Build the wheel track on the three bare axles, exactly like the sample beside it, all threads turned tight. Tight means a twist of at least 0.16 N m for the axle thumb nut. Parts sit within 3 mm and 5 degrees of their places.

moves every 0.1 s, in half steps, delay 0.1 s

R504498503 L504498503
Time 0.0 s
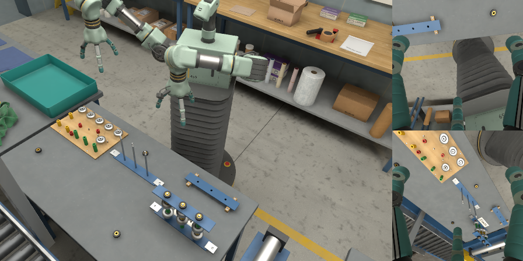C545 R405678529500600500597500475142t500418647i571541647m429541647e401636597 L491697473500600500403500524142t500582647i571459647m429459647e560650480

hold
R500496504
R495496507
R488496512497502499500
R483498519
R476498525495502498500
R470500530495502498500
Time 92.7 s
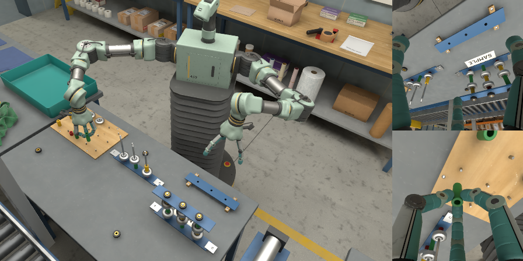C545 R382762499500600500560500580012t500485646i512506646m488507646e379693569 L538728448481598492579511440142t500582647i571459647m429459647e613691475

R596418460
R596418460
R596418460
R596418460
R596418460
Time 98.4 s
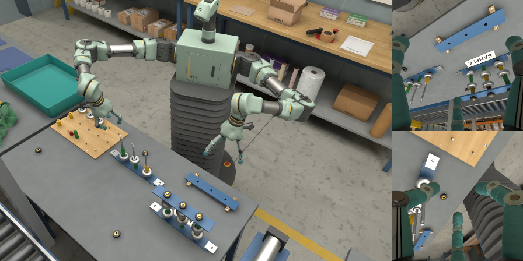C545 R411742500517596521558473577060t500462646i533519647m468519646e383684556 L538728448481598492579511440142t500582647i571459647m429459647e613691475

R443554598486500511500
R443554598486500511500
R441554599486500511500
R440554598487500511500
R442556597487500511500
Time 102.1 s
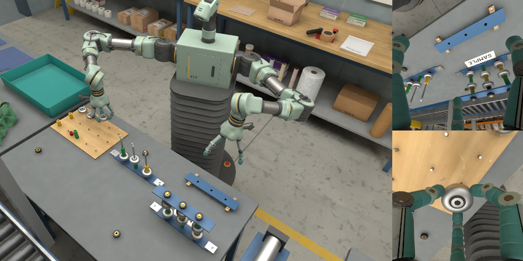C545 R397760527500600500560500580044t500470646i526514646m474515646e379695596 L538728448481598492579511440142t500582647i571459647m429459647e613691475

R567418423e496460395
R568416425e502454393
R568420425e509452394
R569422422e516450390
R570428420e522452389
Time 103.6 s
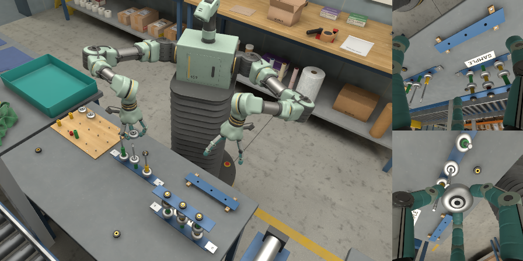C545 R445733470500600501560500580044t500470646i526514646m474515646e400676528 L539728448481598492579511440142t500582647i571459647m429459647e613692475

R565498427
R548498448
R526498472
hold
hold
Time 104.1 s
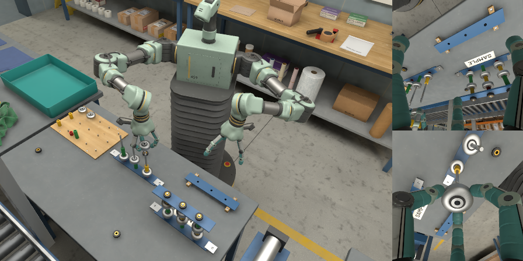C545 R457733457500600500560500580044t500470646i526514646m474515646e415676514 L539729447481598492579511440142t500582647i571459647m429459647e613692475

R499496503
hold
R501500502
R499514503
R498530505
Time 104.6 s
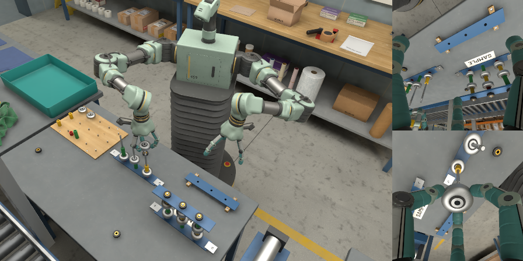C545 R457733456500600500560500580044t500470646i526514646m474515646e415676514 L539728448481598492579511440142t500582647i571459647m429459647e613692475

R496536506
R498534505i490496497m510493497
R499530503
R501534502
R500552504
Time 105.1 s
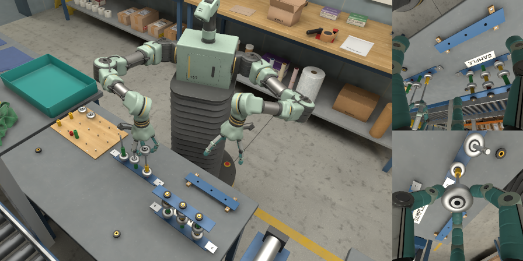C545 R457742457500600500560500580044t500470646i525515646m473514646e414681513 L539728448481598492579511440142t500582647i571459647m429459647e613692475

R499572503
R499590503
R499592503i491494496m510495496
R501576502
R501554502t500506498i493495497m508497497
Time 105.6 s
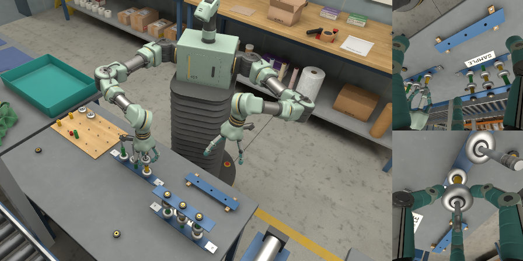C545 R457758457500600500560500580043t500470646i525515646m474514646e414690512 L539729447481598492579511440142t500582647i571459647m429459647e613692475

R501526502t500502499i498499499m503499499
Rt500499500i500501500m499500500
Rt500498500i501501500m498501500
Rt500497500i502502500m497501500
Rt500496500i503502500m496502500
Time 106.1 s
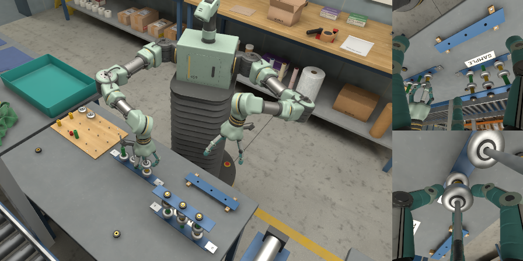C545 R457764457500600500560500580048t500468646i527516646m472515646e414695512 L539728448481598492579511440142t500582647i571459647m429459647e613692475

R499498503t500493500i507504500m494504500
hold
hold
hold
Ri501500500
Ri501500500
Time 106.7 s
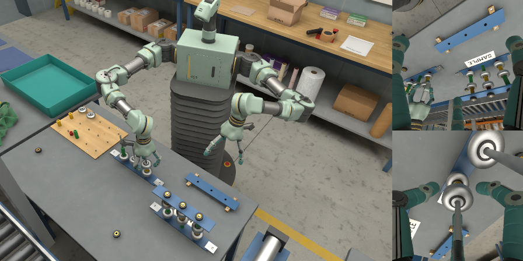C545 R457764457500600500560500580062t500461646i534520646m466519646e414695512 L539728448481598492579511440142t500582647i571459647m429459647e613692475

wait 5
R499498503
hold
hold
R500480504t500508500i493496500m507496500
R500458504t500511500i490494500m510495500
R499430503t500511500i490494500m510495500
R499414503t500511500i490494500m510495500
R495404507t500502500i496498499m503498499
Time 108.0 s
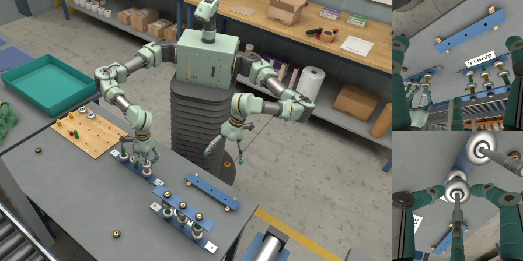C545 R456756457500600500560500580042t500472646i525515647m475515646e413692513 L539728448481598492579511440142t500582647i571459647m429459647e613692475

R488404512t500501500i498499500m501499500
R473412526t500501500i499499500m501499500
R455422540t500505499i495497499m505497499
R431444560t500501500i499500500m501500500
R414466575t500502499i496498499m503498499
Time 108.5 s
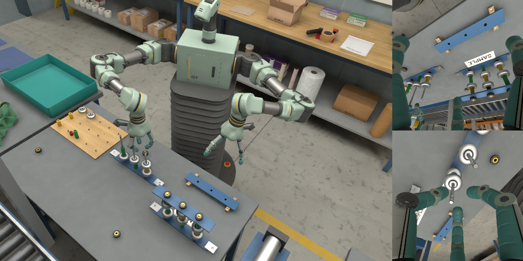C545 R451737461500600500560500580030t500477646i520511646m480512646e410679517 L539729447480598492579511440142t500582647i571459647m429459647e613692475

R400488584t500500501i500500501m500500501
R398496587t500502500i498498500m502499500
R399502586t500504499i494496498m506497498
R401502585t500499500i501500500m499500500
R400502584t500499501m499501501
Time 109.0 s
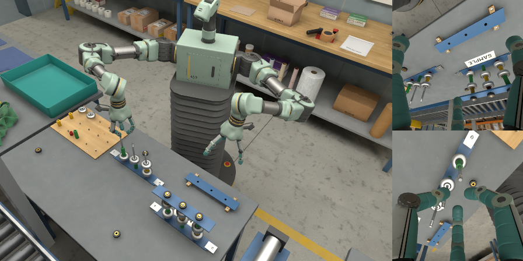C545 R429735479500600499560500580023t500479645i516509645m483510645e393678537 L539728448481598492579511440142t500582647i571459647m429459647e613692475

R401502585
R401504585
R401508585
R400512584
R403518584
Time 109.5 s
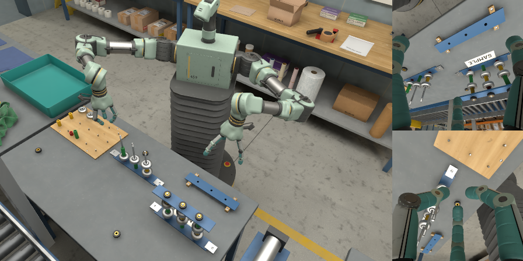C545 R406737498500600499560500580029t500477647i519511646m481512646e382681562 L539728448481598492579511440142t500582647i571459647m429459647e613692475

R405526584
R406532581
R406538581
R408540580
R408542580
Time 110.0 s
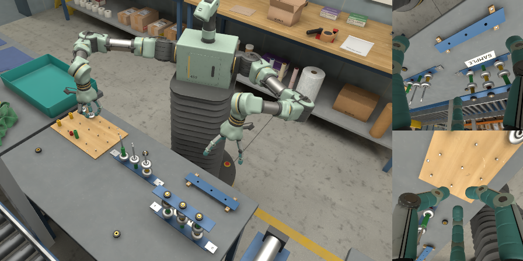C545 R385744516501600500560500580029t500477647i520511646m481512646e378688584 L538728448481598492579511440142t500582647i571459647m429459647e613692475

R408542580
R408542580
R408542580
R409542579
R409542577
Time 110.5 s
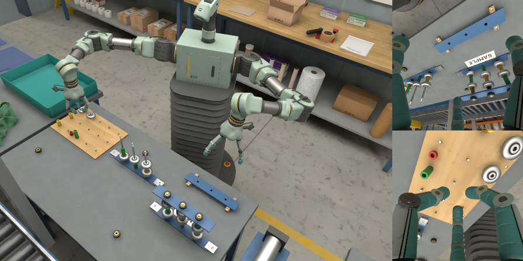C545 R361755535501600500560500580029t500477647i520511646m481512646e380696603 L538728448481598492579511440142t500582647i571459647m429459647e613692475

R412546576
R417548571
R437546557
R456540539e501510502 Le499500498
R481524520
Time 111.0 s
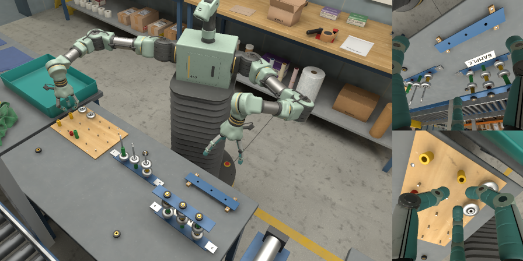C545 R345765548501600500560500580029t500477647i520511646m481512646e381698608 L538728448481598492579511440142t500582647i571459647m429459647e613692475

R494510510
hold
hold
R503496501
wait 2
R504496500
hold
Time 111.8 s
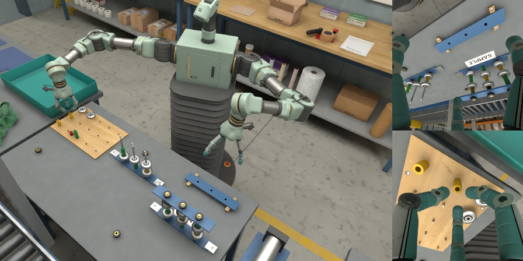C545 R343768550500600500560500580029t500477647i520511646m481512646e381699609 L538728448481598492579511440142t500582647i571459647m429459647e613692475

R504496500
hold
R503496501
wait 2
R503516501
R503536501t500505500i497499500m503498500
R501552502i496498500m504497500
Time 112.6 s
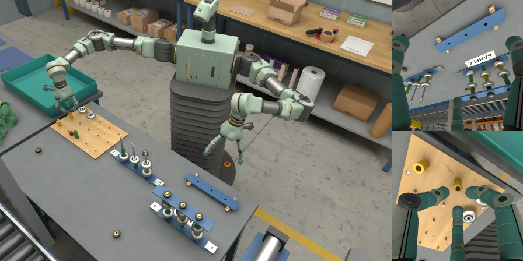C545 R343768550500600500560500580029t500477647i520511646m481512646e381699609 L538728448481598492579511440142t500582647i571459647m429459647e613692475

R501550502t500505500
R501532502t500505500i496498500m504497500
Rt500505500i496498500m504498500
Rt500505500m504498500
Rt500505500i496498500m505497500
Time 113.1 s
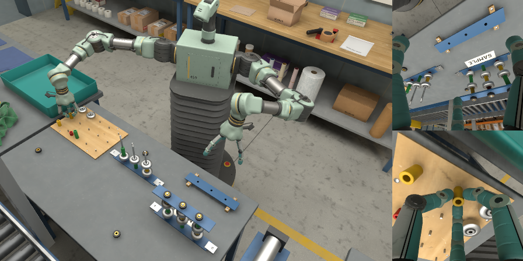C545 R343778550500600500560500580016t500485647i515509646m486508647e381699606 L538728448481598492579511440142t500582647i571459647m429459647e613692475

R503496501t500503498i497498498m503498498
Rt500505496i493496496m507496495
Rt500508495i489494494m511494493
R503494501
R504478500
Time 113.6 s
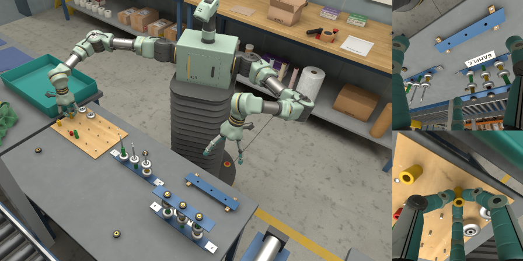C545 R343778550500600500560500580012t500487646i513508646m487507646e381699606 L538728448481598492579511440142t500582647i571459647m429459647e613692475

R511460495
R532442478
R555434458
R577430439
R588430429
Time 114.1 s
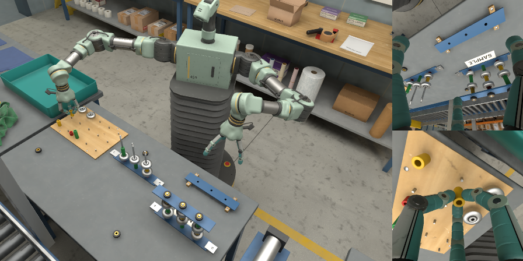C545 R347770546500600500560500580012t500487646i513508646m488507646e381699608 L538728448481598492579511440142t500582647i571459647m429459647e613692475

R592430424
R594432424
R594432424e488474439
R594434424
R594432424
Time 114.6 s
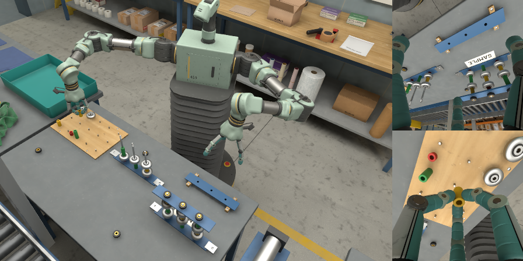C545 R367755530500600500560500580012t500487646i513508646m488507646e379696600 L538728448481598492579511440142t500582647i571459647m429459647e613692475

R595436425
R596438423e500450413
R598442422
R599446419
R601456420
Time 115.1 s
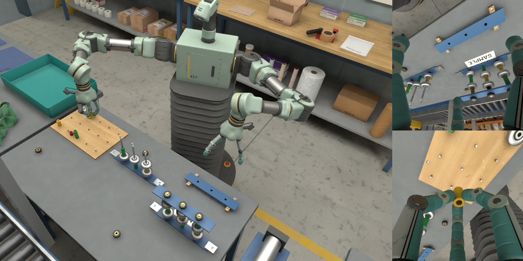C545 R388742512500600500560500580012t500487646i513508646m488507646e379686582 L538728448481598492579511440142t500582647i571459647m429459647e613691475

R604466417
R604472417
R606476416
R606476416
R606478416
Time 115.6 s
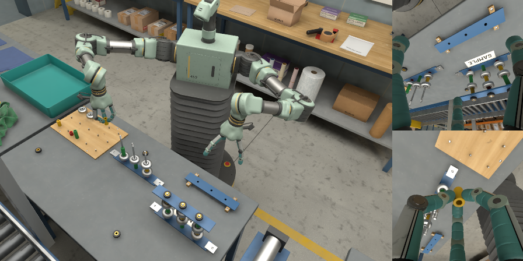C545 R411734493500600500560500580012t500487646i513508646m488507646e384679558 L538728448481598492579511440142t500582647i571459647m429459647e613691475

R603478415
R602478417i490494494m510495495
R597478420
R584482435
R563486452
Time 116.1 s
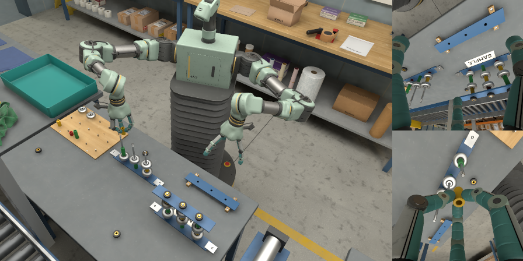C545 R434730474500600500560500580012t500487646i513508646m487507646e396674534 L539728448481598492579511440142t500582647i571459647m429459647e613691475

R536490474
R515494490
hold
hold
hold
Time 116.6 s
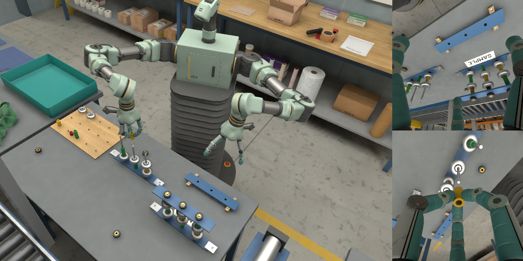C545 R442728467500600500560500580012t500487646i513508646m487507646e403673526 L539728448481598492579511440142t500582647i571459647m429459647e614691475

hold
hold
R499498503
R497498504
hold
hold
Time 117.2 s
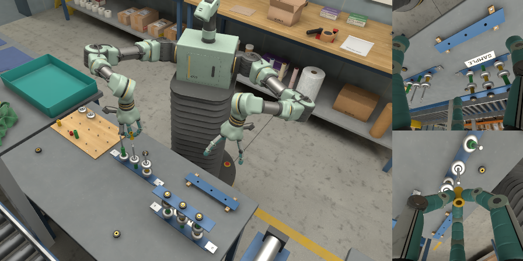C545 R442728467500600500560500580012t500487646i513508646m487507646e403673526 L539728448481598492579511440142t500582647i571459647m429459647e614691475

hold
R500514504
R500530504
R500540504
R499536503
R499532503
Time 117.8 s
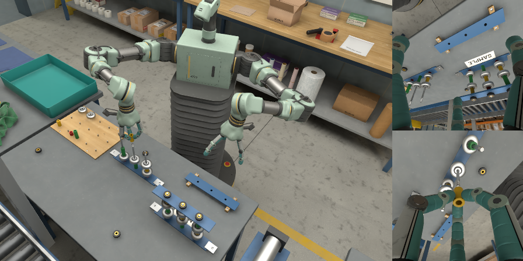C545 R442733468500600500560500580012t500487646i513508646m487507646e402676526 L539728448481598492579511440142t500582647i571459647m429459647e613691475

R501536502
R501556502
R501578502
R499594503
R499594503
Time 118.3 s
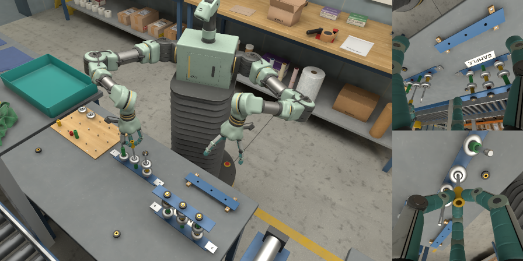C545 R442744468500600500560500580012t500487646i513508646m487507646e401682525 L539728448481598492579511440142t500582647i571459647m429459647e613691475

R501578502
R502556504t500505498i492496496m508496496
R501528502t500502499i497498499m503499499
Rt500499500i501500500m499500500
Rt500498500i502501500m498501500
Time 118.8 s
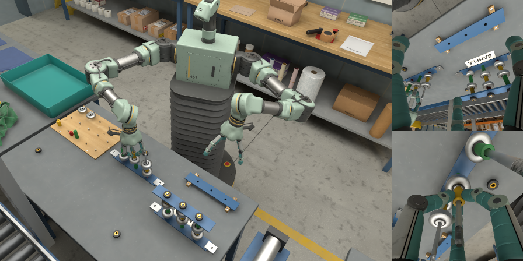C545 R441761468500600500560500580013t500487646i513508646m487507646e400692525 L539728448481598492579511440142t500582647i571459647m429459647e613691475

Rt500497500i503502500m497502500
Rt500496500i503502500m496502500
Rt500493500i505503500m496503500
Ri503502500
Rm498502500
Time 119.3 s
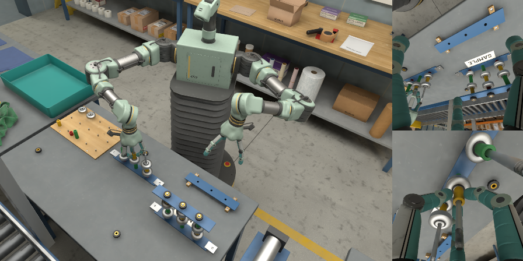C545 R441761468500600500560500580022t500482646i517510646m483509646e400692525 L539728448481598492579511440142t500582647i571459647m429459647e614691475

hold
hold
hold
R502478504t500491500i508504500m492504500
R502456504t500484500i514508500m486508500
R501424502
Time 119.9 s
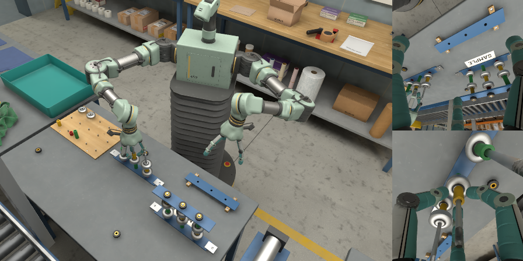C545 R441759468500600500560500580035t500474646i522513646m478513646e400692525 L539728448481598492579511440142t500582647i571459647m429459647e613691475

R500408504
R495394509
R485394520
R464414546
R443444570e458466569
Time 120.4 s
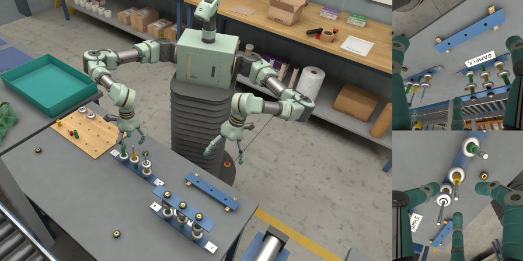C545 R439737471500600499560500580060t500462646i533519646m467519646e399678529 L539728447481598492579511440142t500582647i571459647m429459647e613691475

R428486590
R422516595
R423536597
R423540593
R423540595
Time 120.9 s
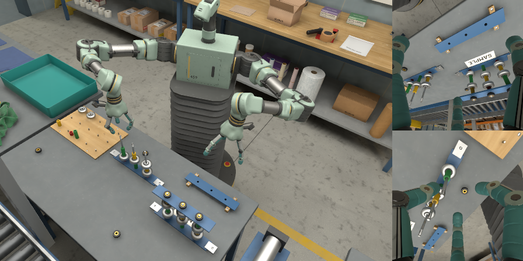C545 R422739491500600499560500580060t500462646i533519646m467519646e386680551 L539728448481598492579511440142t500582647i571459647m429459647e613691475

R423540595
R423538595
R423540595
R423538595
R426540596
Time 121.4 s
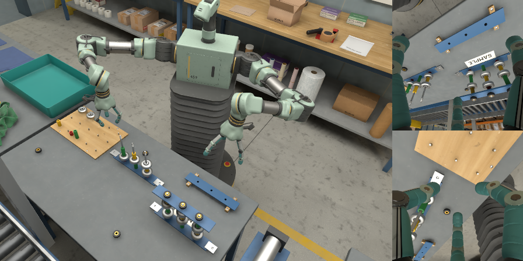C545 R404749511500600499560500580060t500462646i533519646m467519646e379689578 L539728448481598492579511440142t500582647i571459647m429459647e613691475

R426540596
R425540594
R425538594
R423538595
R425538594
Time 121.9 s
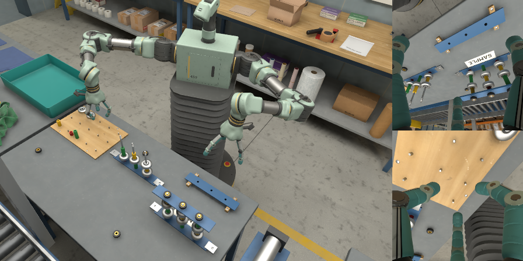C545 R387758532501600500560500580060t500462646i533519646m467519646e380696603 L538728448481598492579511440142t500582647i571459647m429459647e613691475

R425540594
R428542590e527524578
R433544586e525524566
R448542567
R464538546
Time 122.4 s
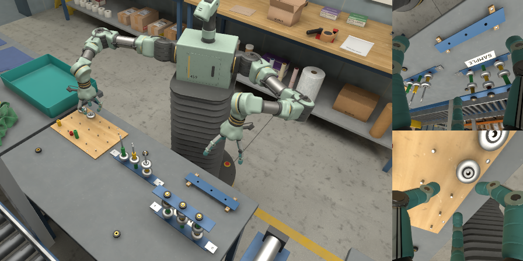C545 R372767550501600499560500580060t500462646i533519646m467519646e385701618 L538728448481598492579511440142t500582647i571459647m429459647e613691475

R483524524
hold
hold
hold
hold
hold
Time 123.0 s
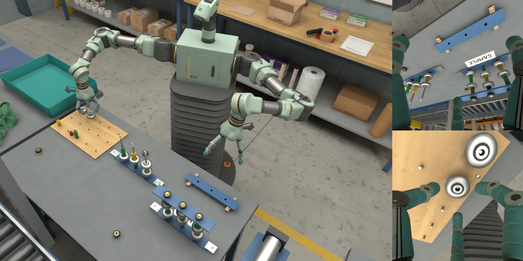C545 R369772554500600500560500580060t500462646i533519646m467519646e386702622 L538728448481598492579511440142t500582647i571459647m429459647e613691475

hold
R504496500
hold
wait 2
R503516501
R503538501t500504500i497498500m503498500
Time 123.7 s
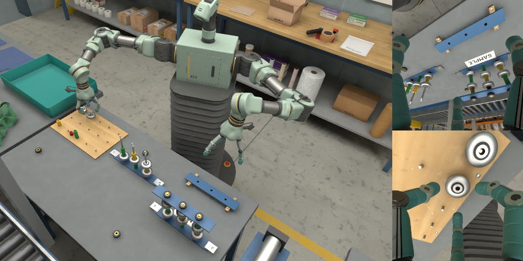C545 R369772554500600500560500580060t500462646i533519646m467519646e386702622 L538728448481598492579511440142t500582647i571459647m429459647e613691475

R501554502m504498500
R501552502t500505500i496498500m504498500
R501534502t500504500i496498500m504498500
Rt500504500m504498500
Rt500504500i497498500m504498500
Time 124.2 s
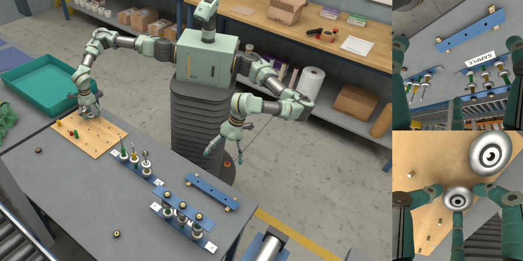C545 R369782554500600500560500580049t500468646i529516646m472517646e385702620 L538728448481598492579511440142t500582647i571459647m429459647e613691475

Rt500504500i497498500m504498500
Rt500501500i500500501m500499500
R503498501t500503499i496498499m504497499
Rt500507498i491495497m509494497
Rt500509497i488493496m512493496
R503494501i489494496
R503480501
R506464495
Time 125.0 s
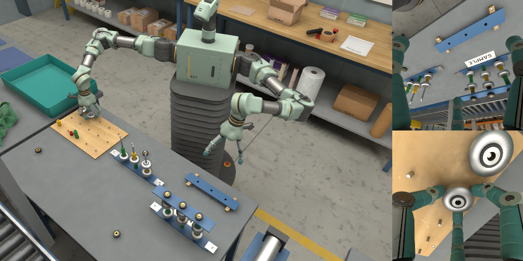C545 R369782554500600500560500580044t500471646i527515646m474515647e385702620 L538728448481598492579511440142t500582647i571459647m429459647e613691475

R522448476
R541440451
R557438430
R567440417
R570442411
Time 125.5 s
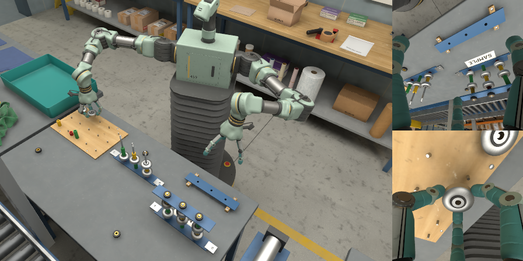C545 R374772547500600500560500580044t500471646i527515646m474515647e384700616 L538728448481598492579511440142t500582647i571459647m429459647e613691475

R574442409
R574444409
R575444411e485466394
R572444410e489460390 Le496498500
R572442410e495454389
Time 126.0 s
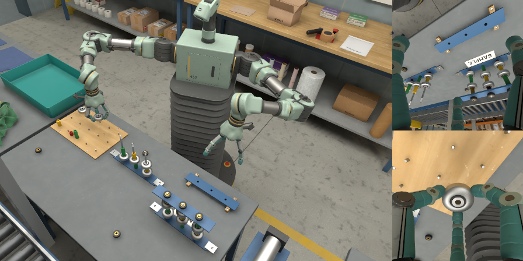C545 R392759525500600500560500580043t500471646i526515646m474515646e378693591 L538728448481598492579511440142t500582647i571459647m429459647e613691475

R572444410
R573444412
R575444411
R573444412
R575444411
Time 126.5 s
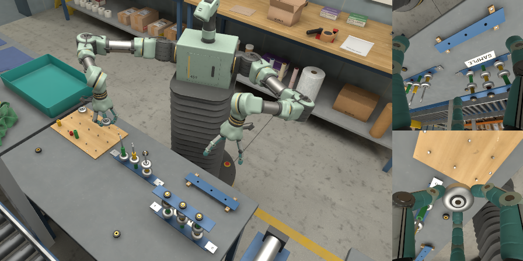C545 R406748506500600500560500580043t500471646i526515646m474515646e380685572 L538728448481598492579511440142t500582647i571459647m429459647e613691475

R572444410
R571444412
R567448417
R557454430
R545466450
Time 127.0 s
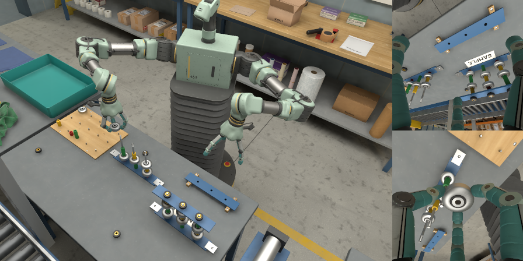C545 R423736484500600500560500580043t500471646i526515646m474515646e390676544 L539728448481598492579511440142t500582647i571459647m429459647e613691475

R525478473
hold
Ri491494497m511495496
hold
hold
